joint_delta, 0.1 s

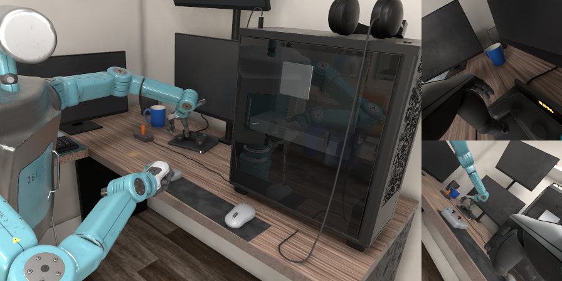R joints 74 37 -77 118 -142 26 -152, 492 55 104, 24 54 -81, 33 74 59, 0, tips 21 44 81, 17 47 124, 6 44 74. L joints 106 64 -108 67 64 -98 151, 502 638 55, 16 22 -96, 78 -62 -1, 67, tips 15 -5 124, 21 -88 125, 4 -88 125. Torso joints 167. Camera 575 -824 602, 4 93 -37, 100 -3 4

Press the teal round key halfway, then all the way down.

R500500500500500500500500i500500500m500500500 L536533514578488446510499t500499500i500500500m500499500
